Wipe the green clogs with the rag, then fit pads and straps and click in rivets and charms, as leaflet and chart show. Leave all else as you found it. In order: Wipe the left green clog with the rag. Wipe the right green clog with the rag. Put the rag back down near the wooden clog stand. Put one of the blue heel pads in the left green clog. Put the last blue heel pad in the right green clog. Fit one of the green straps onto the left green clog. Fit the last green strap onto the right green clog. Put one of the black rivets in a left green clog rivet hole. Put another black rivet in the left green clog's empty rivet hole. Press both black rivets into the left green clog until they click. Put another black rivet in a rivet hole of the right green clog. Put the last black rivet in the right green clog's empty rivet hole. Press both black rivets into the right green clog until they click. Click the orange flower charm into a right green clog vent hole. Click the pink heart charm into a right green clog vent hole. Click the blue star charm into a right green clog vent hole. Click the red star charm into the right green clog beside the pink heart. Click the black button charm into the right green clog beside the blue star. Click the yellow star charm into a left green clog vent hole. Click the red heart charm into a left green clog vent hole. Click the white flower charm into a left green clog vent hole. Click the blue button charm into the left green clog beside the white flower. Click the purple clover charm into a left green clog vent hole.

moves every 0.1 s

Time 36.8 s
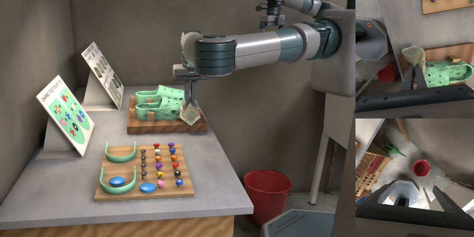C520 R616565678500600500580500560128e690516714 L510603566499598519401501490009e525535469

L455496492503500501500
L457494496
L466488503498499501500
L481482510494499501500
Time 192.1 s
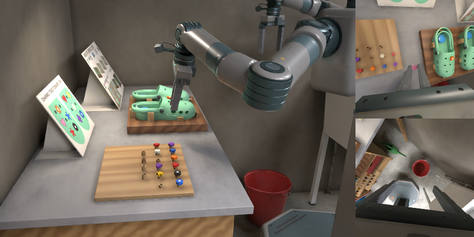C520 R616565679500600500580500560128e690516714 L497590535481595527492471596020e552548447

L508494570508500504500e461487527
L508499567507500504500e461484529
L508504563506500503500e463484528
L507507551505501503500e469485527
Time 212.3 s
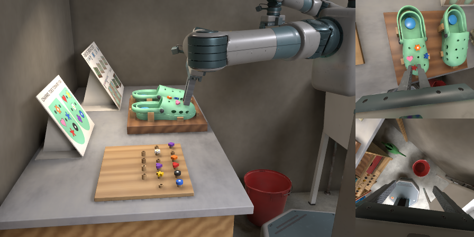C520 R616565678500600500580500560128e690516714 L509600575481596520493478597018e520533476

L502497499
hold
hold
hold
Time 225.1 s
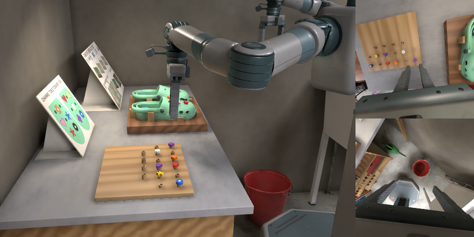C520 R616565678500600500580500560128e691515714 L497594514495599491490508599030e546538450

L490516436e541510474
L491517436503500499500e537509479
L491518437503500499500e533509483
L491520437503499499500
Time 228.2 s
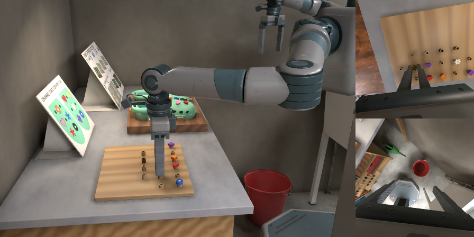C520 R615565678500600500580500560128e691516714 L488616464500600501489499599019e569546438

L490478524498500501500e482494507
L484477539497500501500e471492512
L481477551496500501500e462489517
L481477559496500502500e458490521
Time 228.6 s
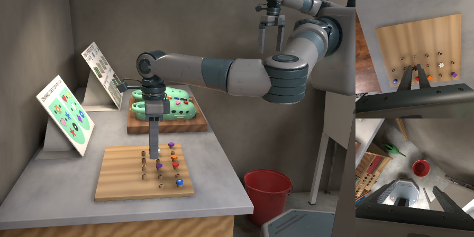C520 R615565679500600500580500560128e691516714 L482609477499600497489503599019e561543441

L484477563496500502500e458490523
L488478565496500503500e457490526
L491479565496500503500e456489529
L492481566495501503500e456489532
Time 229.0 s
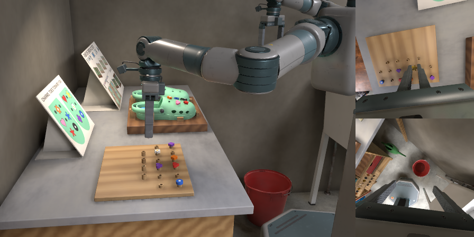C520 R616565678500600500580500560128e691516714 L478602499496600491489508599019e547540449

L493481566495501502500
L494482567495500502500
L496483566495500503500
L498483567495500503500
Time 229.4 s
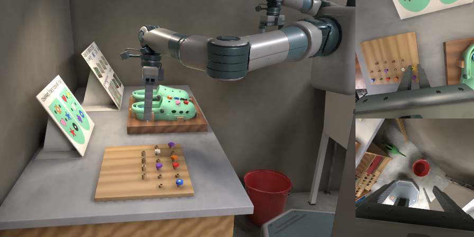C520 R615565679500600500580500560128e691515714 L475596522493599485489515598019e532535462

L499483567494500503500
L499484567494500503500
L499485567494500503500
L500486567494501503500
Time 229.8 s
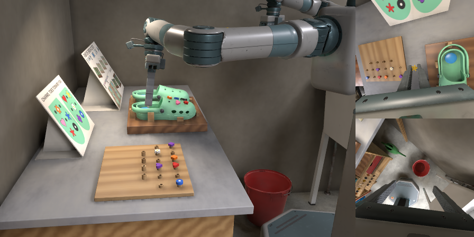C520 R615565679500600500580500560128e691515714 L474591545490597477488521597019e518530480

L501486568494501503500
L502487568494500503500e470485572
L503487568494500503500
L504487567494500504500
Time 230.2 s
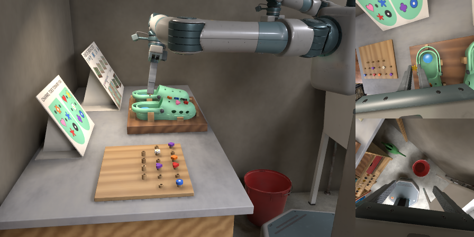C520 R615565679500600500580500560128e691515714 L474587568487594470488529595019e507526503

L505489567495501504500
L506491568495501503500e489480578
L507493568495500503500e495470581
L508493569495500503500e501465585
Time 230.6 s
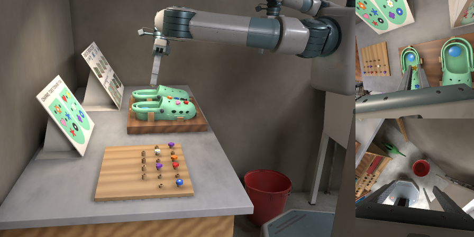C520 R615565678500600500580500560128e690515714 L476585591484592463487535593019e503519529

L509493568495500503500e506473583
L512496567496501503500e510483582
L514501567496501503500e513496580
L517506564496501503500e516504577
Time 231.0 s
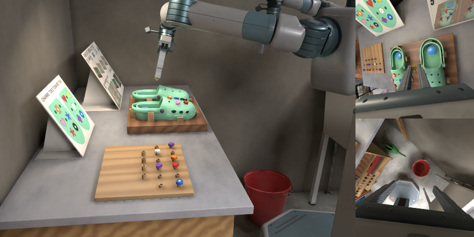C520 R616565679500600500580500560128e690515714 L479584614481589458486540591019e505512556

L520511560497500502500e518509573
L520513551497500502500
L518513540
L513509526
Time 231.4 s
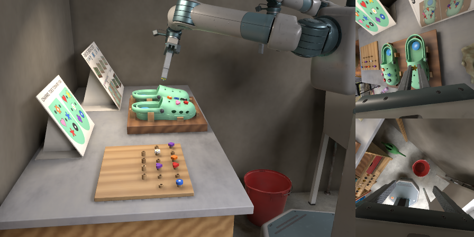C520 R616565679500600500580500560128e690515714 L485589631479587454486543589019e511514577

L508505513
hold
hold
hold
L501499499499500500500
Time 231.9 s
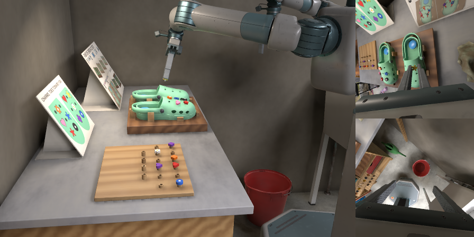C520 R616565679500600500580500560128e690515714 L486590634479587455486543589019e512515580

hold
hold
L501506496
L501512493
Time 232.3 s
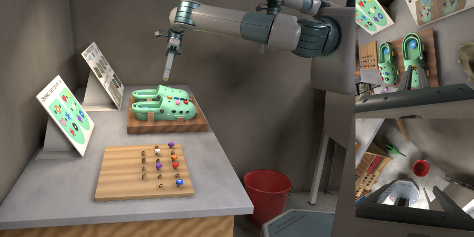C520 R616565679500600500580500560128e691515714 L486590634479586454486544589019e512516581

L500516491
L500514492
L500511493
L499509494
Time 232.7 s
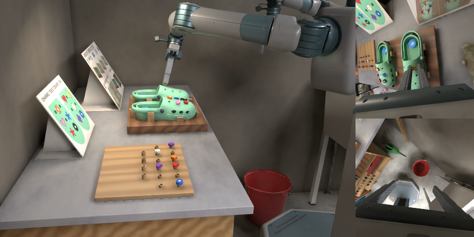C520 R616565679500600500580500560128e691515714 L486595631479586454486544589019e511518579

L499508494
L499508494
L499508494
hold
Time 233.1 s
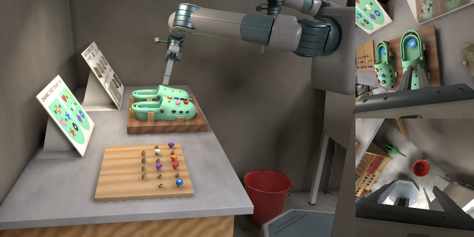C520 R616565679500600500580500560128e691515714 L486597631478586455486543589019e511519578

hold
L501502497
L502498499
L502497500
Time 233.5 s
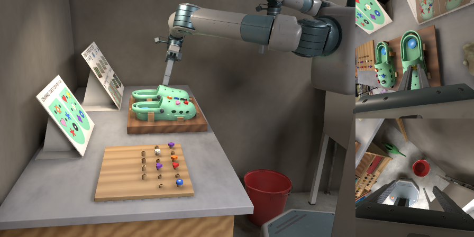C520 R616565679500600500580500560128e691515714 L486597631479586454486543589019e511519578

hold
hold
hold
hold
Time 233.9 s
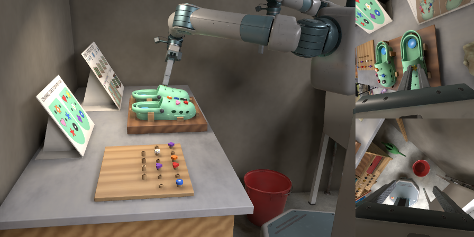C520 R616565679500600500580500560128e690515714 L486596630479587455486543589019e511519578

hold
hold
L501498499499500500512
hold
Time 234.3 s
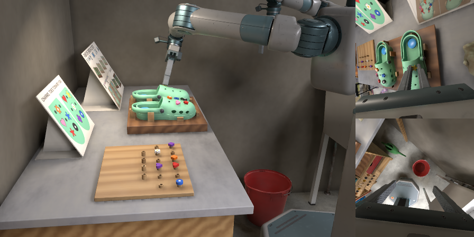C520 R616565679500600500580500560128e690515714 L486596631479586454486544589030e511519578

hold
hold
L501498500
L502491499
L504482497501500500500
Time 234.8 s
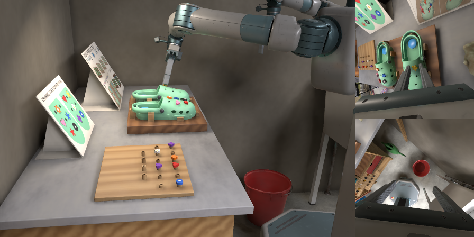C520 R616565679500600500580500560128e691515714 L486596631479586454486544589031e511518579

L505473485502500500500e497477483
L505467470503500499500e493469467
L505468453504500499500
L506473443504499498500
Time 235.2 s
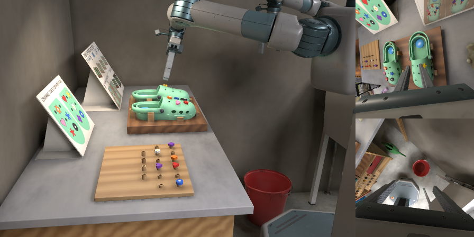C520 R616565679500600500580500560128e690515714 L487586623479588456486541590031e509509568

L506482436505499497500
L506488434505499497500
L506494433505499497500
L507498433505500497500
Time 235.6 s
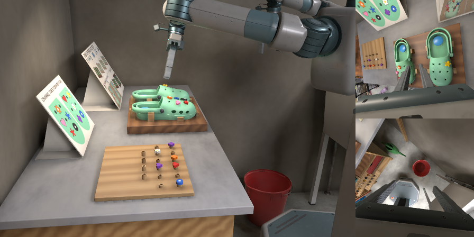C520 R616565679500600500580500560128e691515714 L489581601482591462487536592031e504508542

L507501432505500497500e500512424
L507504432505500496500e505514422
L507506432506499496500
L507508434506499496500
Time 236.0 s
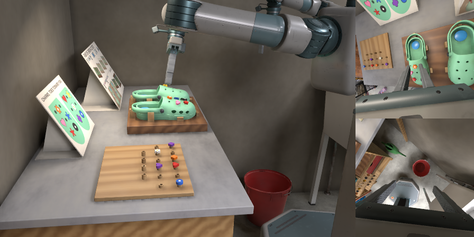C520 R616565678500600500580500560128e690515714 L491582578485594469488530595031e506512514

L506509434506499497500
L507511435506499497500
L507512434506500497500
L507513435506500497500
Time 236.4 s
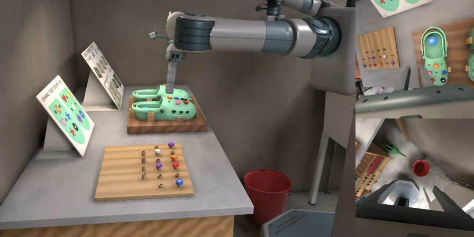C520 R615565678500600500580500560128e691516714 L493586556489597477489522597031e513525488

L507514435506500497500
L507515435506499497500
L507516435505499497500
L507517436505500497500e551528447
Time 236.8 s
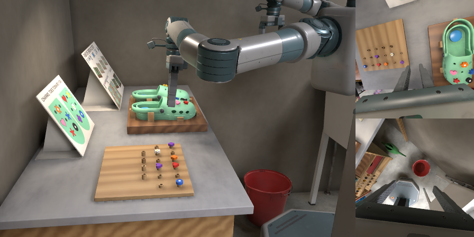C520 R616565678500600500580500560128e691516714 L495592534492598484489515598031e529539466

L507518436505500497500e552514452
L507518436505500497500e555498452
L506519436505499498500e555487456
L506519436505499498500
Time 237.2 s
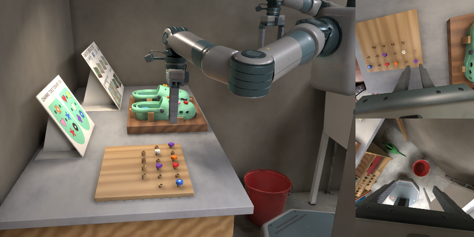C520 R616565678500600500580500560128e691516714 L497598513496600491489509599031e547542449

L505520436505500498500
L505521437504500498500e549507474
L505522440504500499500
L506523445503500499500
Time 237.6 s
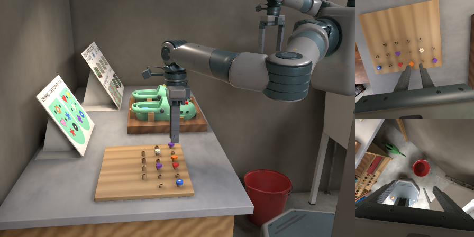C520 R615565678500600500580500560128e690516714 L498606491499600497489503599031e565542439

L506520454503500499500
L505516465e520506493
L503509478
hold
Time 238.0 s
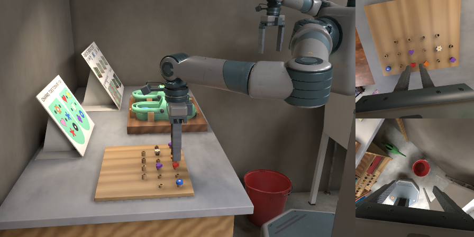C520 R616565678500600500580500560128e691516714 L499612478500600500489500599031e574544436

L501500497500500500500
hold
hold
L501505500
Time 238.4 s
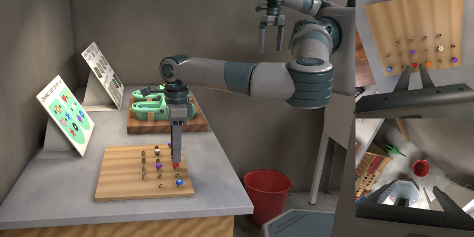C520 R615565679500600500580500560128e690516714 L499613477500600500489500599031e574544436

L501511500
L501515500
L501514500
hold
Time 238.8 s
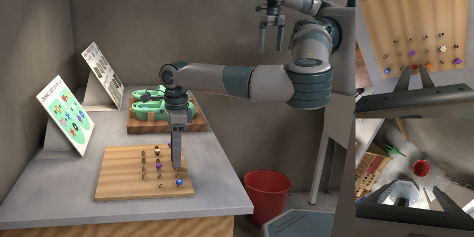C520 R615565678500600500580500560128e690516714 L499618477500600500489500599031e574545436

L502503500
hold
hold
L501499500500500500470
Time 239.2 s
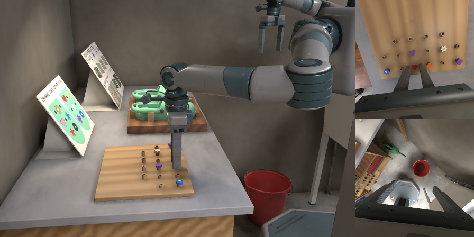C520 R616565678500600500580500560128e690516714 L500618477500600500489500599031e574545436

hold
hold
hold
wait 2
L501495501e499504501
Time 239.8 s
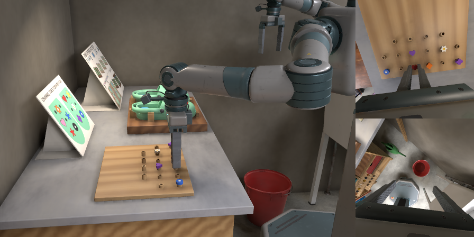C520 R615565678500600500580500560128e690516714 L499618477500600500489500599020e574545436

L499487502
L494480509501500501500
L486476521502500501500
L479475536503500502500e471496511
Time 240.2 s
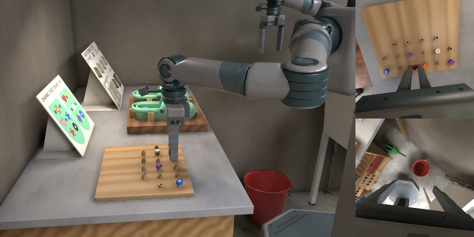C520 R616565678500600500580500560128e690516714 L496612482499600501489499599020e571545437

L475474548504500502500e464498515
L476474557505500503500e463499517
L478474562506500504500e461498520
L482475564507500504500e463496520
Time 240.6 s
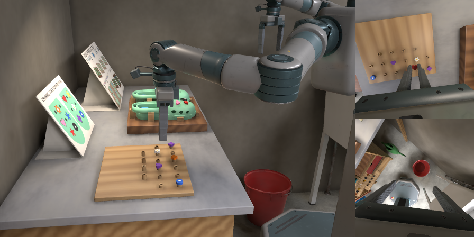C520 R615565679500600500580500560128e690516714 L488604501496600507489493599020e559544442

L485476566507500504500e464496521
L488476567508501505500e466496522
L489477568508501505500e466493523
L491479568508500505500e466493525
